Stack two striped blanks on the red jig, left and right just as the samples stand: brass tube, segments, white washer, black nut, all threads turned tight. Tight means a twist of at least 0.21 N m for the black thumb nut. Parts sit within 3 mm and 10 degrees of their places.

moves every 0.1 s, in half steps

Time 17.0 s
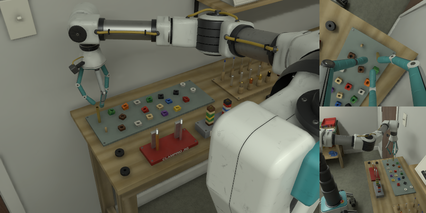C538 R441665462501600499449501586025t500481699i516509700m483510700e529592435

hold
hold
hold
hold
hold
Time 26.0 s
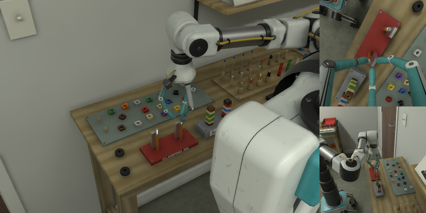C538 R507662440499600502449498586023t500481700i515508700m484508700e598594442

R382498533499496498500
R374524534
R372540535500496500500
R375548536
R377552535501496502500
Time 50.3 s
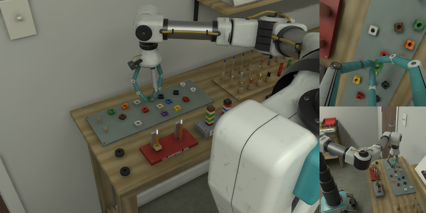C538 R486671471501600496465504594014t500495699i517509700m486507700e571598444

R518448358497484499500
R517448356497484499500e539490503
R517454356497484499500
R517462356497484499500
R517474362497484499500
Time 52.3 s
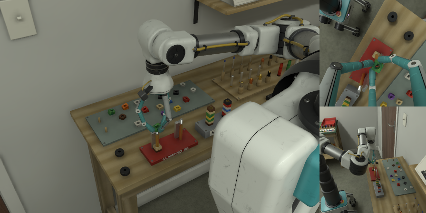C538 R493664425502600497446503584014t500495699i517509700m486507700e581599444

R499530496
R499530496
R499530498
R501530497
R501534497
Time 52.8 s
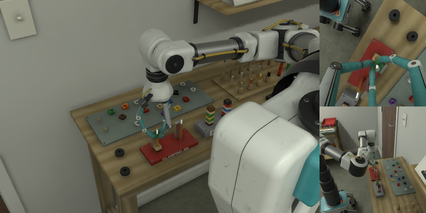C538 R493670425502600497446504584014t500495699i517509700m486507700e582602443

R501544497
R499550496e508516493
R499550498
R499540496
R499524498
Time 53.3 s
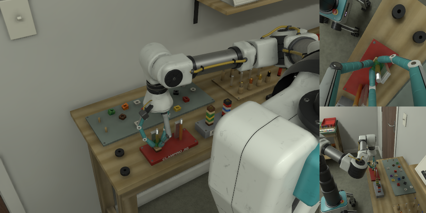C538 R493680425502600497446504584014t500495699i517509700m486507700e582606441

hold
hold
R501500496
hold
hold
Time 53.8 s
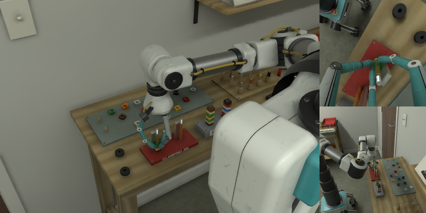C538 R493681425502600497446504584014t500495699i517509700m486507700e582606441

hold
Rt500501500i497500499m503500499
Rt500499500i500500501m500500501
R501498496i501500500m499500500
R501496496t500498500i501501500m499501500
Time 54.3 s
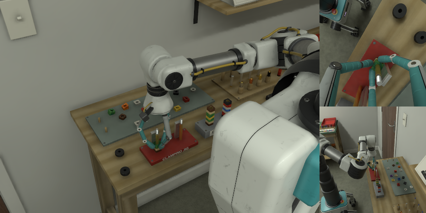C538 R493681425502600497446503584016t500494699i518510700m485507700e582606441

R501492496t500498500i502501499m498501499
R501484496t500497500i503502500m497502500
R501462496t500487500i507504500m494504500
R501436496t500484501i507504500m494504500
R499406498i503503499m497503499
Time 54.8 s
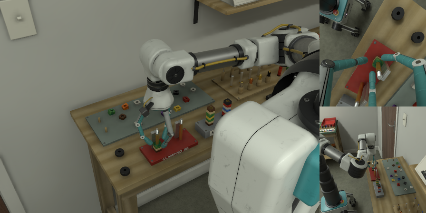C538 R493675425501600497446503584038t500479700i526514700m478512700e583605442

R502390506t500495500i499500499m500500499
R511406538i497499500
R522436575502502499500i496498500m501500500
R532470609
R538496626e553472500
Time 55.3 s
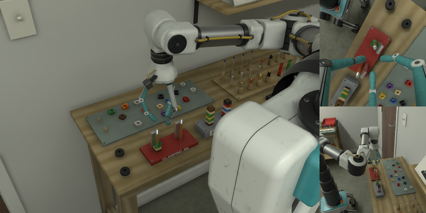C538 R497661437501600498447503585036t500476699i522513699m479512699e586597444

R541518634503502501500e550480497
R541534634503504501500
R540548630504504501500
R538554626
R537556623504502501500
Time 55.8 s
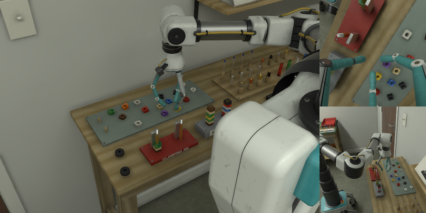C538 R505669464501600498449502586036t500476699i521512699m479512699e593595443

R536552614504502501500
R529544594
R523534572504502501500
R513520544
R507508521503502501500
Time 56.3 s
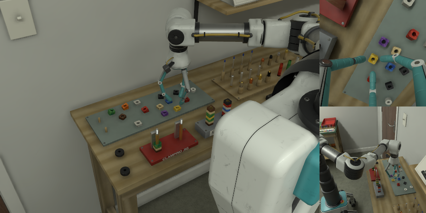C538 R510677480501600500450501586036t500476699i521512699m479512699e593597443

hold
hold
hold
hold
R502512493497500499500
R502526489494498496500
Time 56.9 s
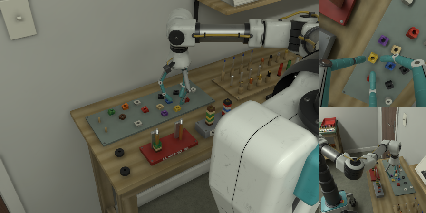C538 R510678481501600499450501587036t500476699i521512699m479512699e593597443

R504540486492498494500
R502544489
R501540491e489510500
R500530494
R501518496500500500500
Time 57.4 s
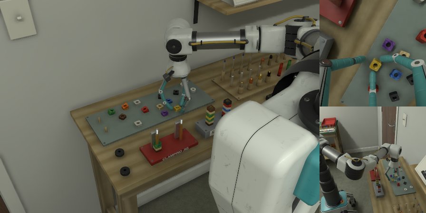C538 R511686479503600496449505586036t500476699i521512699m479512699e591600442

hold
hold
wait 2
Rt500505500i496498500m504498500
hold
Rt500505500i496498500m504498500
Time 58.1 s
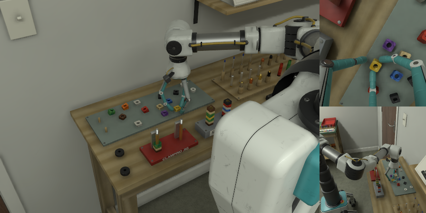C538 R511687479503600496449505586029t500480699i518511699m482511699e591600442

Rt500505500i497498500m504498500
Rt500505500i496498500m504498500
Rt500505500i501500500m499500500
R499498498t500505500
Rt500505500m499501500
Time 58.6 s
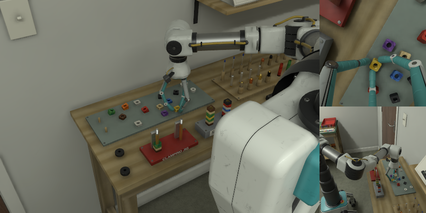C538 R511687479503600496449505586022t500488699i518510699m483510699e591600442

Rt500505500
Rt500505500
Rt500505500
Rt500501500m501500500
Rt500501499i496498499m504498499
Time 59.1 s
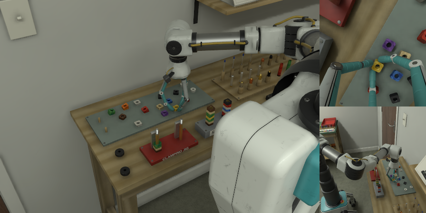C538 R511687479503600496449505586017t500495699i518510699m483510699e591600442

Rt500501499
R499488496
R501470496
R495448487
R488432466501500497500
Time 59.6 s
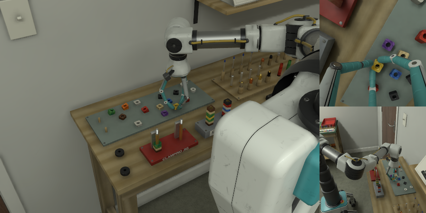C538 R510684479503600496449505586016t500495699i517509699m484509699e591599443

R479424440504500494500
R467426414505500490500
R461428397507500489500
R458432388506500487500
R459434385506500487500
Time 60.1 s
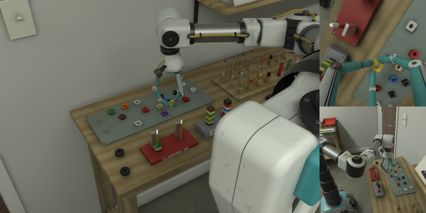C538 R505670463508600500449504586015t500495699i517509699m484509699e589596444

R459438383506500487500e448488510
R455450380506500487500e438480511
R453466374506500487500e430470512
R457482377507500489500e426462512
R460494387505500490500e427464509
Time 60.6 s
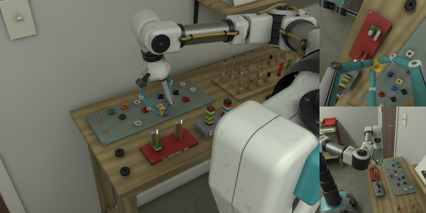C538 R496661440516599504450504586015t500495699i517509699m484509699e576592446

R468500405504500492500e434462506
R474502426502500493500e448472504
R483500451e462480501
R492500471501500497500
R497498486
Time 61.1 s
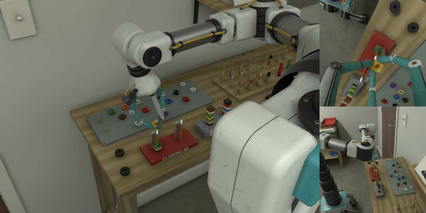C538 R492661426521598507450505586015t500495699i517509699m484509699e565587447

hold
hold
hold
R502500493499504503500
R505502490499508503500
R505508490
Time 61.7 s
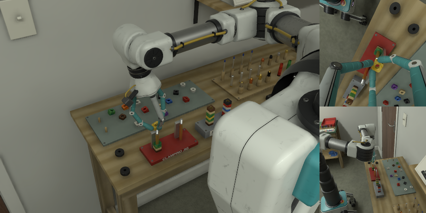C538 R492662425520598506452504588015t500495699i517509699m484509699e565587447

R504516492500506500500
R501522496
R501528496
R501528496
R501530496
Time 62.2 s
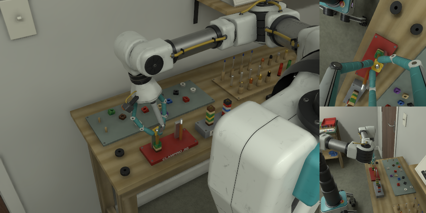C538 R492667425520598505454505588015t500495699i517509699m484509699e565589446

R499528498
R499530498
R499536498
R501542496
R501540496
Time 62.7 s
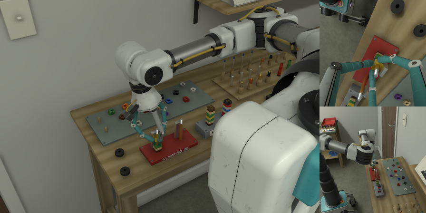C538 R492674425520598505454505588015t500495699i517509699m484509699e565593445

R499534498
R499522498
hold
hold
hold
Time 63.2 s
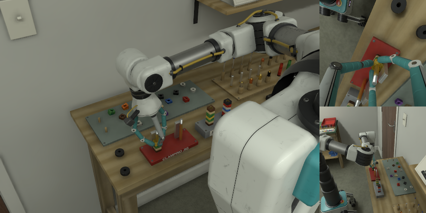C538 R492678425520598505454505588015t500495699i517509699m484509699e565595445

hold
hold
R501498496i499500500m502500500
Rt500499500i499500500m500500501
R502498495i501500500m499500500
Rt500498500i502501500m498501500
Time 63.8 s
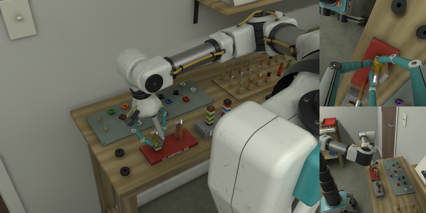C538 R492678425520598505454505588017t500495699i518509699m483509700e565596445

R502494495t500497500
R500486494t500494500i504502500m497502500
R501468496t500484501i508505500m493505500
R499446496i506504500m494504500e505468509
R499418498t500491500i502502500m498502500
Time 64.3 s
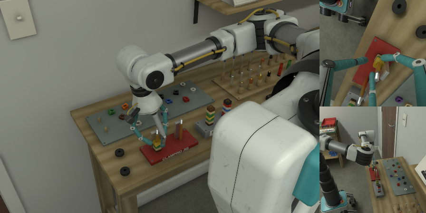C538 R493674424520598505453505588039t500479700i525514699m476513700e566594445

R495402504i498499500m502499500
R472416529499500503500i496498500m503498500
R449446559498500507500i496498500
R426482586497498510500
R416506598497498510500m501500500
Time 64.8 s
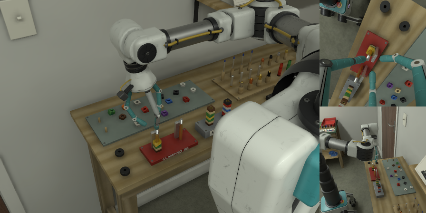C538 R486661432517598505453504588035t500476699i521512699m479512700e563587447

R413522603498498511500e458504494
R413530603498498511500e452506491
R416534604498498513500
R415536602498496513500
R415538602498496513500
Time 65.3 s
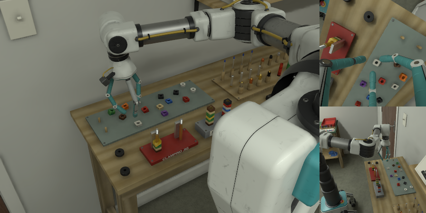C538 R469667452510599502452504588035t500476699i521512699m479512700e553588445

R415538602500498513500
R418538597500498513500
R424536591500498513500e413510465
R439528573
R454520557501498508500
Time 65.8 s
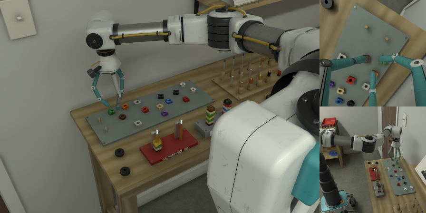C538 R452675472503600499450502587035t500476699i521512699m479512700e536591438

R472512533
hold
hold
hold
hold
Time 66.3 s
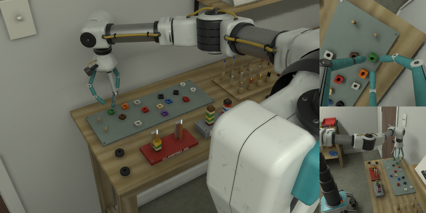C538 R448676476500600500450500586035t500476699i521512699m479512700e531591436

hold
R504512494491500510500
R510526492483500517500
R514538493478500521500
R513542495480498520500
